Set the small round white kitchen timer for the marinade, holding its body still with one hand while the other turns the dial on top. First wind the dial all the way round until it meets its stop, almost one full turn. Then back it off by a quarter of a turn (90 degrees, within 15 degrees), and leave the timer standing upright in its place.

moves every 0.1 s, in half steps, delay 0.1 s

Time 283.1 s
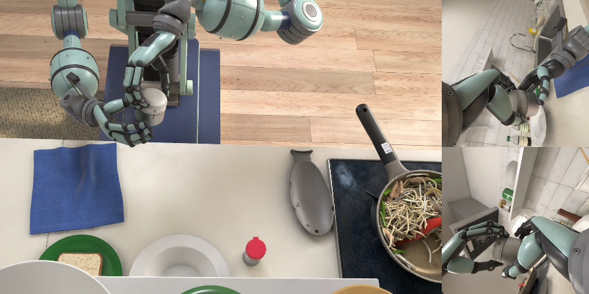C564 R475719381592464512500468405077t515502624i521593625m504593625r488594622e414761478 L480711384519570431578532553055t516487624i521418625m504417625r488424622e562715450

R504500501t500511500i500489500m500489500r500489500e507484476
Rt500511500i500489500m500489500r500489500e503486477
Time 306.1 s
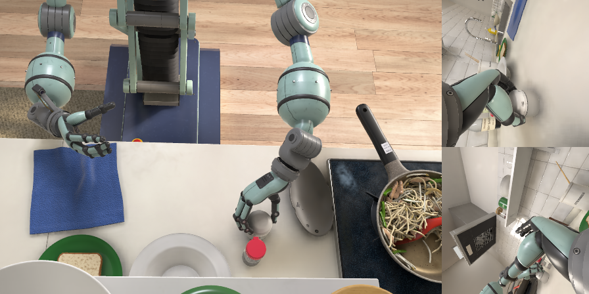C564 R452728378592462510498468405096t515488623i521606624m504606625r488607622e405762478 L542764335513580442597501523055t513488624i521418625m503418625r488425622e560716450

hold
L497494511
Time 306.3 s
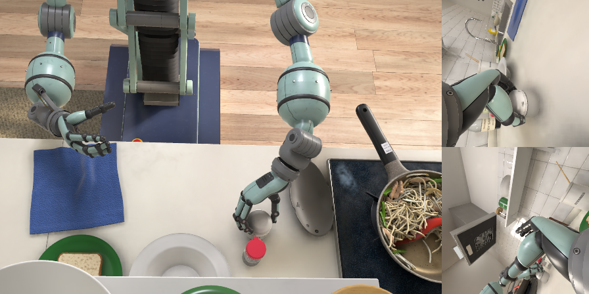C564 R453728379592462510498468405096t515488623i521606624m504606625r488607622e405762478 L542763335513581442597501523055t514488624i521418625m503418625r488425622e560716449

hold
Lt504468493m502512496
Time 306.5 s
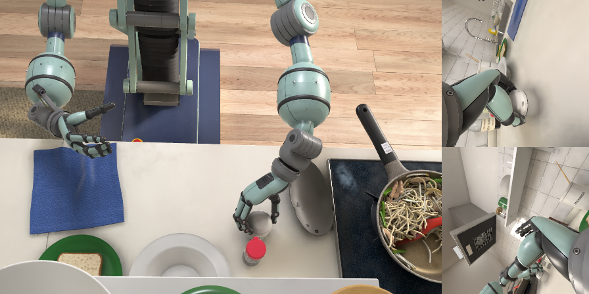C564 R453728378592462510498468405096t515488623i521606624m504606625r488607622e405762478 L542763335513581442597501523055t514488624i521418625m503418625r488425622e560716449

hold
Lt502482498i500512499m501507499
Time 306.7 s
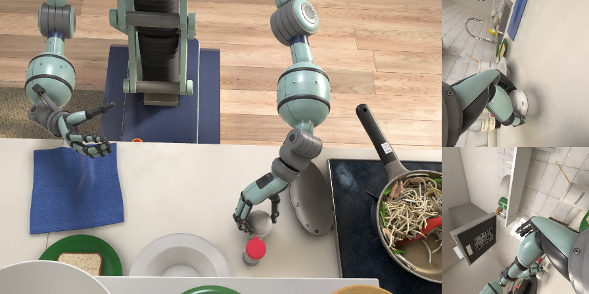C564 R453728378592462510498468405096t515488623i521606624m504606625r488607622e405762478 L542763335513581442597501523055t514488624i521418625m504418625r488425622e560716449

L497496514500502500500t499498500i500501500m499501501
Lt499500500i500499500m499500501r500499500
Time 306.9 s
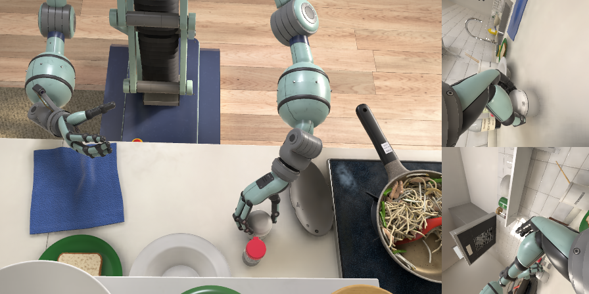C564 R453728378592462510498468405096t515488623i521606624m504606625r488607622e405762478 L542763335513581442597501523056t514488624i521418626m504418625r488425622e560716449

L497496514499502499500t499500500m499499500
L497496514499502499500t499500500i499499500r500498500
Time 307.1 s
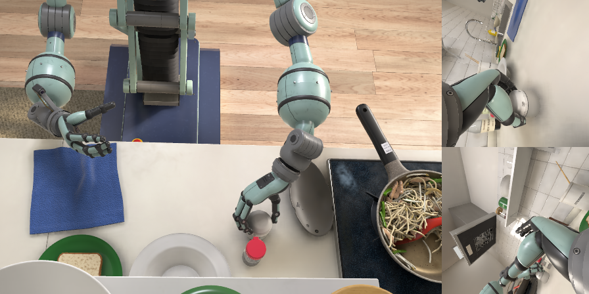C564 R453728378592462510498468405096t515488623i521606624m504606625r488607622e405762478 L542763335512581442598501522058t514490625i521417626m503417626r488425622e559716449

L497496514500502500500m500499500r500498500
L497488517500502500500t500504500i500495500m500496500r500495500
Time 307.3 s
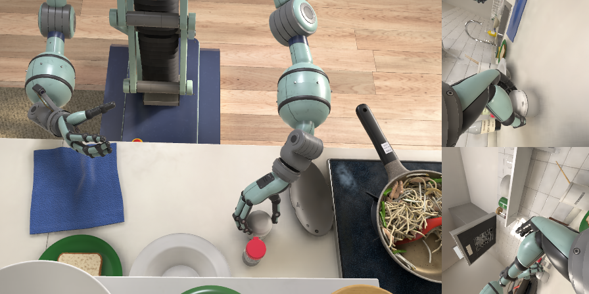C564 R453728379592462510498468405096t515488623i521606624m504606625r488607622e405762478 L542763335511581442598501520060t513491625i521416626m503416626r488424622e559716449

L496474524t501508500i500491500m501493500r500489500
L495460534499500499500t502511500i500489500m501490500r500485500
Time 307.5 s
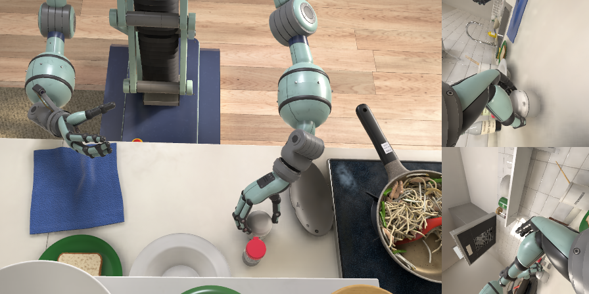C564 R453728378592462510498468405096t515488623i521606624m504606625r488607622e405762478 L542763335511581442598501520061t513491625i520415626m503416626r488422622e559715449

L494444541t501510500i500490500m501489500r500485499
L492432545t501509500i500491500m500489500r500487499
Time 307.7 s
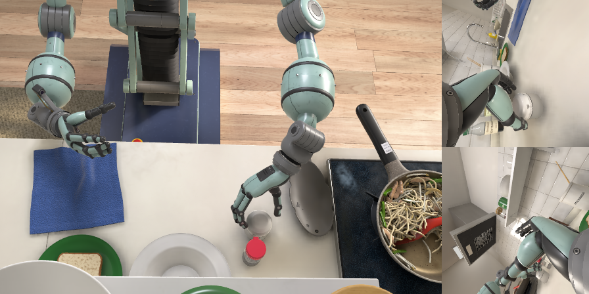C564 R453728378592462510498468405096t515488623i521606624m504606625r488607622e405762478 L541758339511580441598501520078t515500625i521405626m504408626r488411622e564716452

L489428548i500494500r500491500
L488434544
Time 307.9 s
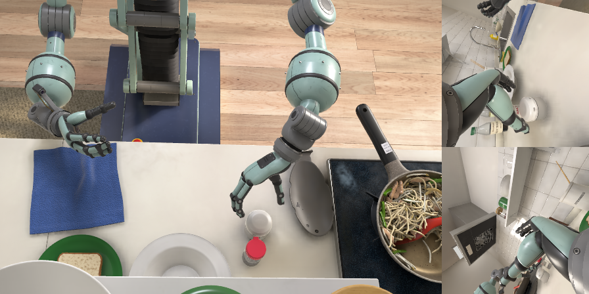C564 R453728379592462510498468405096t515488623i521606624m504606625r488607622e405762478 L541750343511580441598501520091t515505625i521399626m504401626r488403621e571716455

L491444538i500501500m500500499r500498500
L493458530i500502500
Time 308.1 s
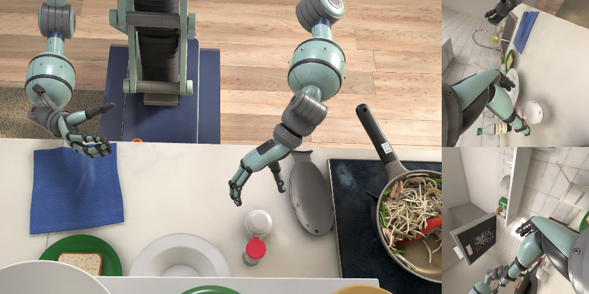C564 R453728378592462510498468405096t515488623i521606624m504606625r488607622e405762478 L540743347511580441598501520093t515507625i521398625m504399626r487399622e576714458

L495478517
hold
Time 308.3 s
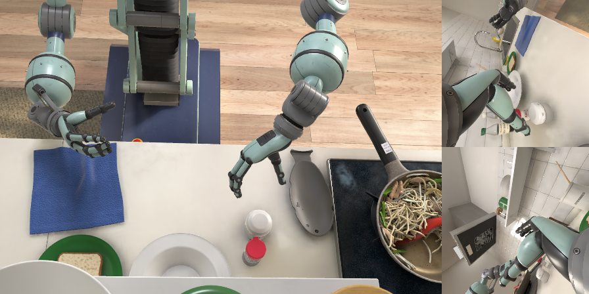C564 R453728379592462510498468405096t515488623i521606624m504606625r488607622e405762478 L540740350511580441598501520090t515507625i520403627m504400625r487399622e579713460

hold
hold
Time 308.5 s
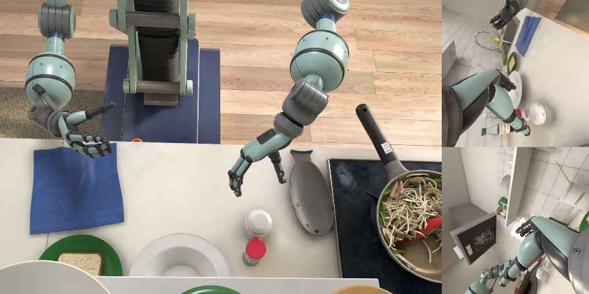C564 R453728378592462510498468405096t515488623i521606624m504606625r488607622e405762478 L539739350511580442598501520090t515507625i520404627m504400625r487399622e579713460

hold
hold
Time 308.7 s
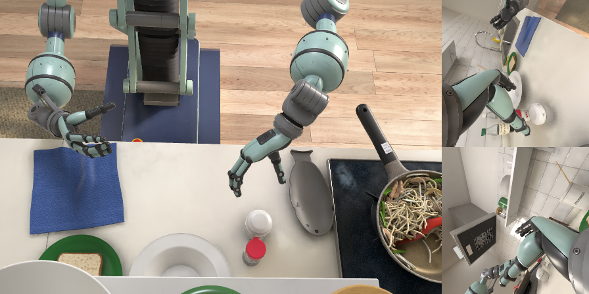C564 R453728378592462510498468405096t515488623i521606624m504606625r488607622e405762478 L539739350511580442598501520090t515507625i520404627m504400625r487399622e579713460

hold
hold
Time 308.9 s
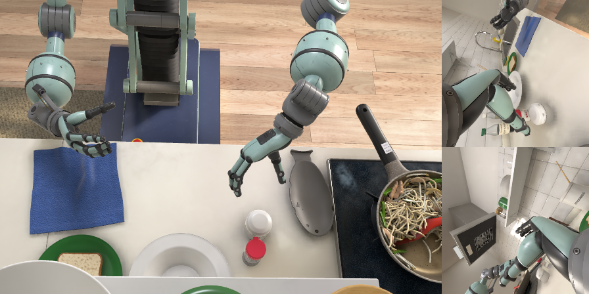C564 R453728378592462510498468405096t515488623i521606624m504606625r488607622e405762478 L539739350511580442598501520090t515507625i520404627m504400625r487399622e579713460

hold
hold
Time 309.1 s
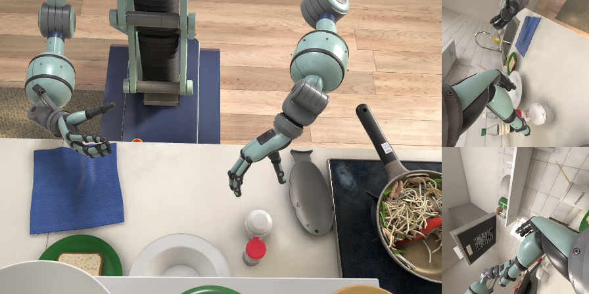C564 R453728378592462510498468405096t515488623i521606624m504606625r488607622e405762478 L539739350511580442598501520090t515507625i520404627m504400625r487399622e579713460

hold
hold
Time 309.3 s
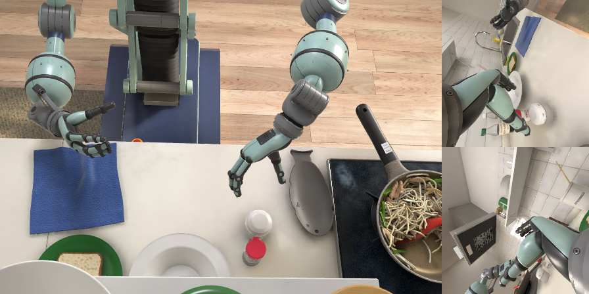C564 R453728378592462510498468405096t515488623i521606624m504606625r488607622e405762478 L539740350511580442598501520090t515507625i520404627m504400625r487399622e579713460

hold
hold
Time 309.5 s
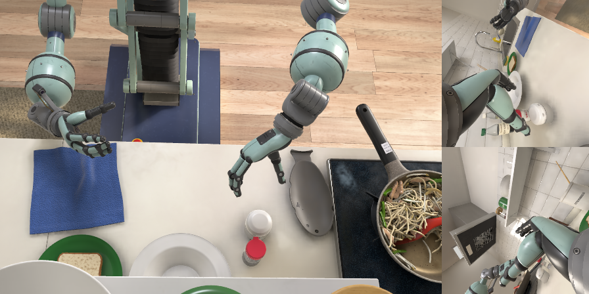C564 R453728378592462510498468405096t515488623i521606624m504606625r488607622e405762478 L539740350511580442598501520090t515507625i520404627m504400625r487399622e579713460

hold
hold
